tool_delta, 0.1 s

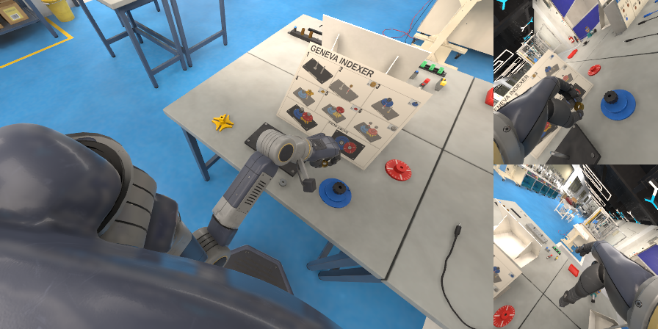R 560 115 330, 23 93 29, 38 -36 85, 96, tips 15 -12 123, 23 106 124, 6 106 125, -10 40 66, -21 39 60. L 235 519 306, 31 94 14, -89 34 -31, 13, tips 15 -34 124, 24 -62 125, 6 -61 125, -10 -42 56, -22 -42 51. Camera 661, 0 87 50, 100 0 0

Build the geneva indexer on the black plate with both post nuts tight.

R500500500t500500500i499500500m499500500r500500500l500500501 L446512497492501500488t502482494i498509497m500509496r499499500l501501501
